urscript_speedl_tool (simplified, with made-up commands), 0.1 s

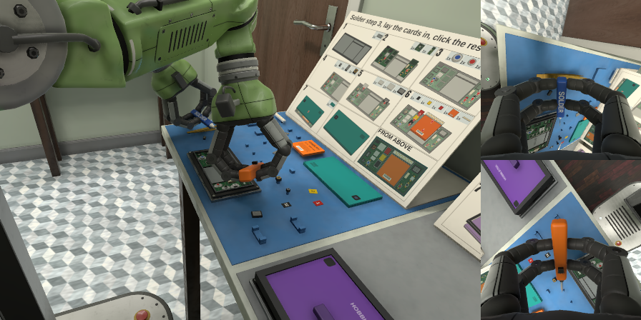R 38 283 403, 21 93 -32, -94 28 19, 12, tips 18 -14 129, 18 13 129, -18 14 129, -18 -15 130. L -75 312 677, 47 86 19, 69 -50 52, 9, tips 18 13 130, 18 -12 129, -18 -12 130, -18 13 131. Base. Camera 350, 3 53 85, 100 -6 0

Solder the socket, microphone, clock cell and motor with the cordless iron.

right: speedl(in_tool([0.018, -0.046, 0.037, -0.07, -0.13, 1.02]), a=5)
right: rq_move(255)
right: set_thumb([0.000, 0.000, 0.000])
right: set_index([0.000, 0.000, 0.000])
right: set_middle([0.000, 0.000, 0.000])
right: set_ring([0.000, 0.000, 0.000])
left: speedl(in_tool([0.030, -0.004, 0.009, 0.41, 0.18, -1.20]), a=5)
left: rq_move(255)
left: set_thumb([0.000, 0.000, 0.000])
left: set_index([0.000, 0.000, 0.000])
left: set_middle([0.000, 0.000, 0.000])
left: set_ring([0.000, 0.000, 0.000])
set_base([0.000, 0.000, 0.00])
